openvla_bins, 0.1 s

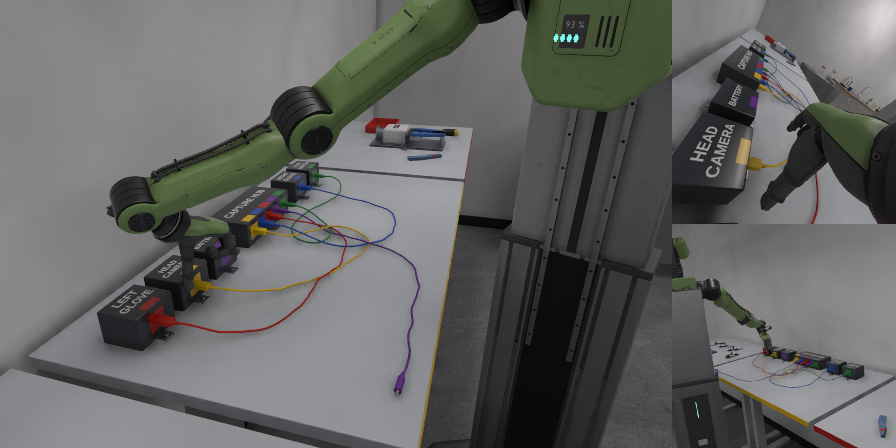R -232 81 884, 10 84 53, 58 -48 66, 72, tips 15 -12 123, 16 106 124, 6 44 76, -10 40 66. Base. Camera 517, -1 -91 -41

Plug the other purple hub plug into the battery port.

128 127 128 127 129 127 149 128 134 128 128 123 129 128 128 128 128 128 128 128 128 128
